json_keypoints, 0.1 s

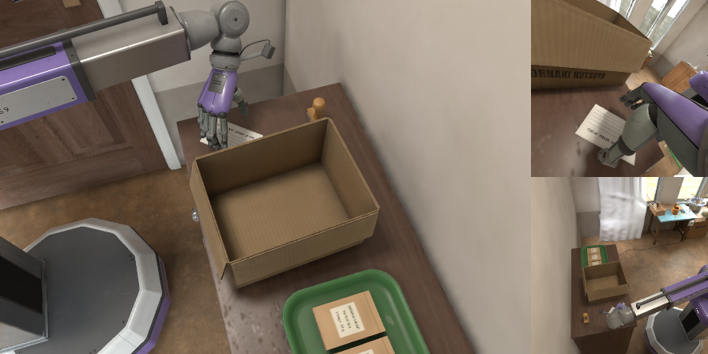R 649 6 48, 12 -15 -98, -67 -74 4, 93, tips 15 -7 122, 21 101 120, 4 102 123, -13 103 120, -28 100 99. Camera 575 -546 816, 12 47 -87, 96 -28 -2
{"arm": {"points": [634.4, 24.6, 165.9, 686.5, 48.1, 46.1, 611.0, -36.1, 50.2], "thumb": [14.6, -7.1, 122.2], "index": [21.4, 101.3, 119.8], "middle": [3.9, 102.1, 122.8], "ring": [-12.7, 103.1, 119.6], "little": [-28.2, 99.7, 99.5]}}

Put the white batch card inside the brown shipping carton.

{"arm": {"points": [630.3, 25.1, 166.1, 682.2, 48.6, 46.3, 606.7, -35.5, 50.5], "thumb": [14.7, -7.0, 122.2], "index": [21.4, 101.4, 120.1], "middle": [3.9, 102.5, 123.1], "little": [-28.2, 100.1, 99.8]}}
